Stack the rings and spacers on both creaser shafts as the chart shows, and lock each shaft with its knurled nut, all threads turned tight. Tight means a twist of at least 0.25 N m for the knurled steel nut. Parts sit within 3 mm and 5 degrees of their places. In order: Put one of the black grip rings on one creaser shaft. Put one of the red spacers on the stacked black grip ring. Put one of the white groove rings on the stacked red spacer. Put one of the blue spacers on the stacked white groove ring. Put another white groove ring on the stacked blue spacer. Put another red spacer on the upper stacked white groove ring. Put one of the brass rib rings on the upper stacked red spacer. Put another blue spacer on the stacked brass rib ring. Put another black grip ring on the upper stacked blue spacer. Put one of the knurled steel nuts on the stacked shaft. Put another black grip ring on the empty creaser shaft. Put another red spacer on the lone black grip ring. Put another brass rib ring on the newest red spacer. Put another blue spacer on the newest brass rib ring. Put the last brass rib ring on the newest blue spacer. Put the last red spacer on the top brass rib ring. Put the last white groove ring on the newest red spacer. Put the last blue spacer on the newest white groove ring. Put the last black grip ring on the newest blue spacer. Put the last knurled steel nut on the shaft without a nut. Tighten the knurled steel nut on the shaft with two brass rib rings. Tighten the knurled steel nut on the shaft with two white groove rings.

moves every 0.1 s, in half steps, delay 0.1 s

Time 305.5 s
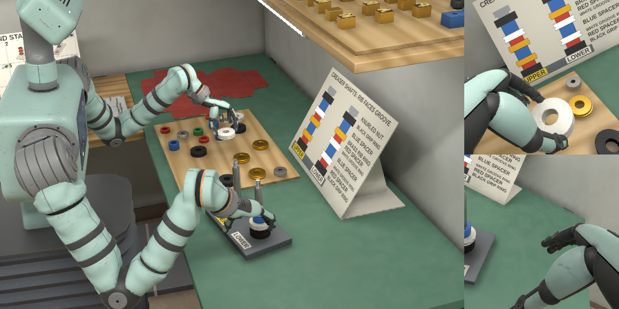C529 R500701524495594534599500514080t513490603i518589604m503590605e431715492 L487705649513593465406500465031t513491605i513433606m505463553e398708665

L540474401e572498462
L540474403e573496458
L540472403e573492451
L540472401
L538472401
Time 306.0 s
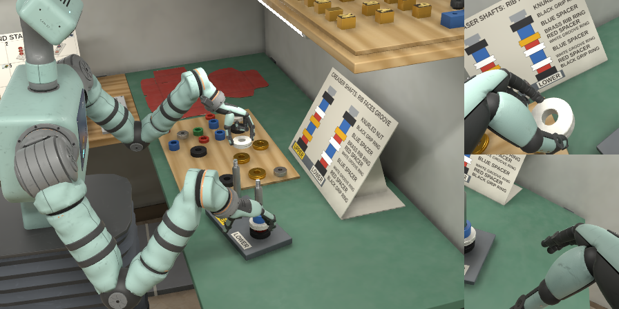C529 R500701524495594534599500514080t513490603i518589604m503590605e431715492 L499698622513593465406500465031t513491605i513433606m505463553e418707654

L538472403
L538474403
L531474401e559468452
L521474402e553462468
L494478410e541464484
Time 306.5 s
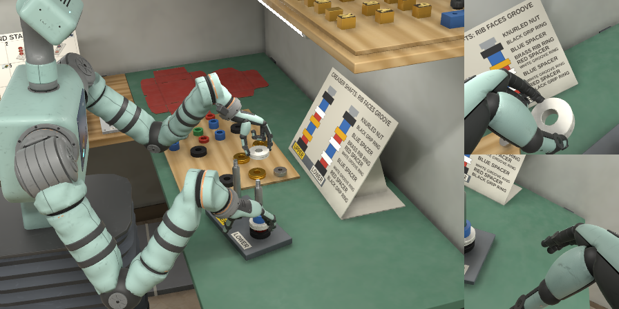C529 R500702523495594534599500514080t513490603i518589604m503590605e431715492 L510692594513593466406500465031t513491605i513433606m505463553e436701638

L467482424e529472498
L461488451e515486500
L467492474e505494503
L480496489e501496504
Le501498504
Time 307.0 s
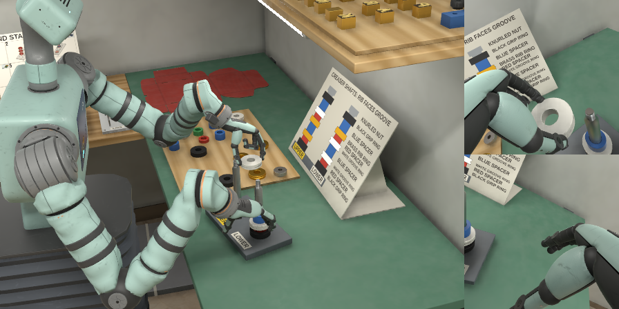C529 R500701523495594534599500514080t513490603i518589604m503590605e431715492 L503689578514593465406501465031t513491605i513433606m505463553e443695635

hold
hold
Lt502482498i501517497m500499499
L496496501
L499496496
